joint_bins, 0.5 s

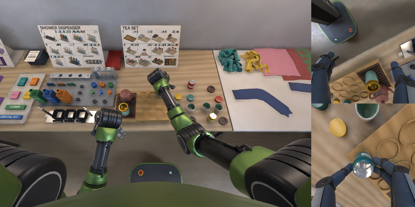R joints -24 22 73 -34 -74 -119, 617 -45 886, 0 0 -100, -84 54 0, 40, tips 0 -30 145, 12 28 147, -12 27 146. L joints -13 -22 136 -37 -95 -122, 341 232 967, 0 0 -100, 57 82 0, 126, tips 0 75 145, 12 -74 146, -12 -74 146. Torso joints 707. Base. Head 0 62. Camera 97 1 1694, 47 0 -88, 0 -100 0

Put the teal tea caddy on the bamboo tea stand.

128 128 128 128 128 128 114 128 120 128 128 135 128 128 135 128 128 128 128 128 128 128 255 128 128 128 128 128 128 128 128 128 128 128 128 128 128 128
